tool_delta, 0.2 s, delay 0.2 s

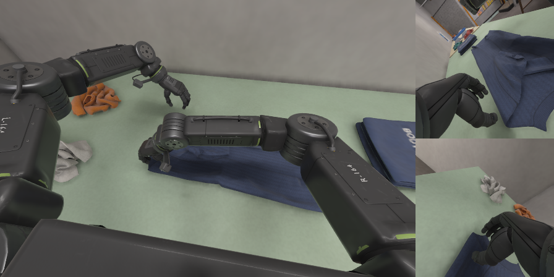R -173 487 251, 0 100 0, -98 0 22, 40, tips 13 13 104, 18 65 105, 3 66 105, -10 66 102, -23 68 92. L -118 450 481, 0 100 -1, -98 0 20, 40, tips 13 -13 104, 18 -65 105, 4 -66 105, -11 -66 102, -23 -68 92. Base. Head 9 54. Camera 1345, 0 81 58, 100 0 0

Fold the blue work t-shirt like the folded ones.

R502506517500500500501t500500500i500500500m500501500r500500500l500500500 L497499547501499502501t500500500r500500500l500500500 B500500500
